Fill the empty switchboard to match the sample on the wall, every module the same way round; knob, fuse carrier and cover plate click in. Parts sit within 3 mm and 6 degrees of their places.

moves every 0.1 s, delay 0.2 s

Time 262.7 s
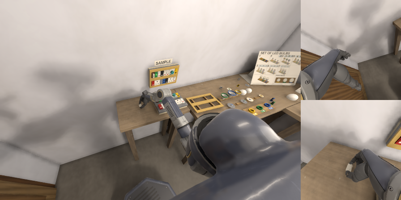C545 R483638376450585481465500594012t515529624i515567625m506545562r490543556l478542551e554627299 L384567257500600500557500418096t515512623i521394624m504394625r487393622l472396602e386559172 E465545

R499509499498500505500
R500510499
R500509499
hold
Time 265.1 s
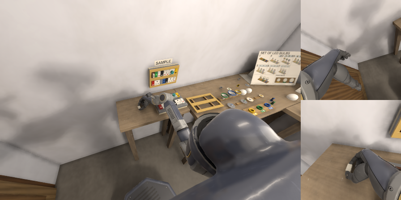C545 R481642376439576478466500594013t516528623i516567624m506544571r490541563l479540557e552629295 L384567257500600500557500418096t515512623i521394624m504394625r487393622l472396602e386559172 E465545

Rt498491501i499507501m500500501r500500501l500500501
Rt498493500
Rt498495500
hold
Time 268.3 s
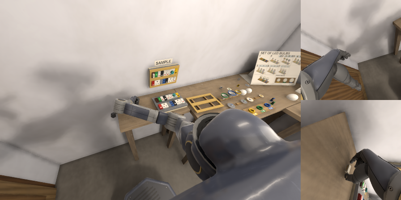C545 R479641375557579521466500594024t515520625i515575625m506544574r490540566l478539559e533612324 L384567257500600500557500418096t515512623i521394624m504394625r487393622l472396602e387559172 E465545

R500501499502500492500e492494504
R500500500502500495500
hold
R501500499
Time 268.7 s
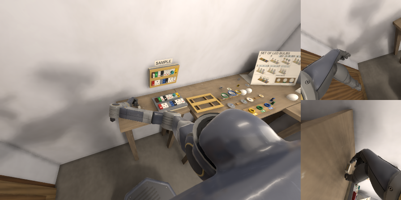C545 R479642375571566525466500594024t515520625i515575625m506544574r490540566l478539559e529610325 L384567257500600500557500418096t515512623i521394624m504394625r487393622l472396602e387559172 E465545

R501500499500499500500
hold
R501500500500500500500
hold
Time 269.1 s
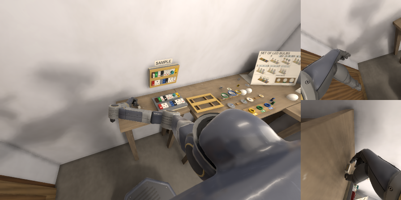C545 R478642375572564526466500594024t515520625i515575625m506544574r490540566l478539559e528609325 L384567257500600500557500418096t515512623i521394624m504394625r487393622l472396602e387559172 E465545

hold
R502501500
R502503500
hold
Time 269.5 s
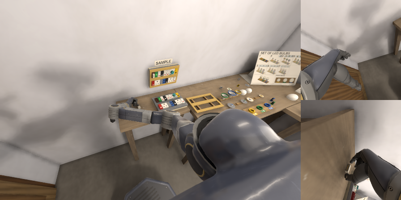C545 R478642375572564526466500594024t515520625i515575625m506544574r490540566l478539559e528609325 L384567257500600500557500418096t515512623i521394624m504394625r487393622l472396602e387559172 E465545

hold
Ri500499500
hold
Rt501505499i500496500
Rt501506500i500496500
Ri501496500
Ri500496500
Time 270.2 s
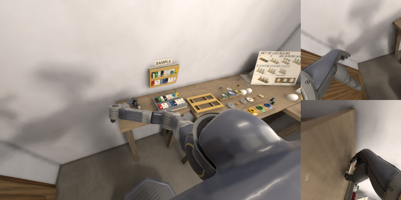C545 R479643375572564526466500594023t514521625i515574625m506544574r490540566l478539559e528610325 L384567257500600500557500418096t515512623i521394624m504394625r487393622l472396602e387559172 E465545

Rt501505500i500496500
Rt501505500i500496500
Rt501505500i500496500
Rt501502500i500499500
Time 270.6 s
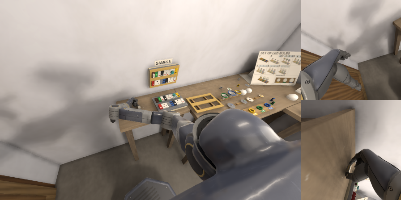C545 R479643375572564526466500594016t514526625i515569625m506544574r490540566l478539559e528610325 L384567257500600500557500418096t515512623i521394624m504394625r487393622l472396602e387559172 E465545

Rt501507498i501493498m500500499r500500499l501500499
Rt502513496i502487497m500500497r500500497l501500497
Rt501510497i501491498
Rt501507498i501493498m500500497r500500497
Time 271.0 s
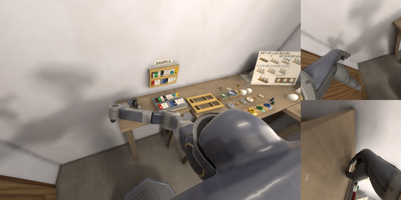C545 R479643375572564526466500594012t514528625i515567625m506544573r490540565l479539559e528610325 L384567257500600500557500418096t515512623i521394624m504394625r487393622l472396602e387559172 E465545

Rm500500497r500500497l500500498
Rm500500497l500500498
Rm500500497r500500497l500500498
R502499499m500500497r500500497l500501498
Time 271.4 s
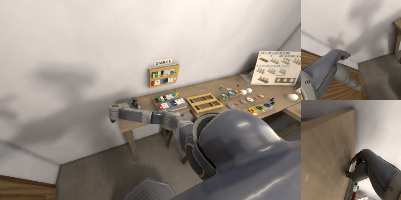C545 R479643375572564526466500594012t515528624i515567625m506544569r490540562l479540556e528610325 L384567257500600500557500418096t515512623i521394624m504394625r487393622l472396602e387559172 E465545

R502492500499500502500
R502485500499500504500m500500497r499501498l500501498
R503488500497500508500
R504495501495501512500
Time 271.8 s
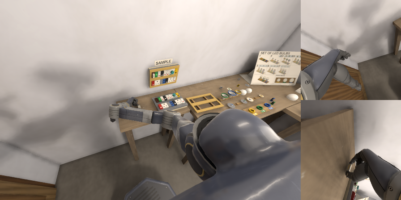C545 R479640375571566526466500594012t515528624i515567625m507544566r491540559l479540553e529609325 L384567257500600500557500418096t515512623i521394624m504394625r487393622l472396602e387559172 E465545

R504498501495501513500i501494499m500501499r500501499l500501499
R505498501495501514500
R505498501495500514500
R505498500495500514500
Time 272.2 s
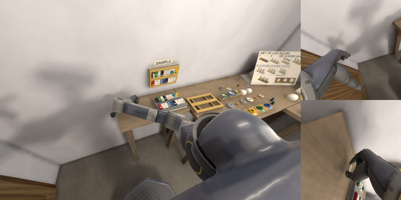C545 R479639375558579520467500594012t515529624i516567625m507544564r490541557l478541552e533611325 L384567257500600500557500418096t515512623i521394624m504394625r487393622l472396602e387559172 E465545

R504498501494501514500e514505495
R504499501494501514500e513505495
R505499501495500514500
R505499501495500514500
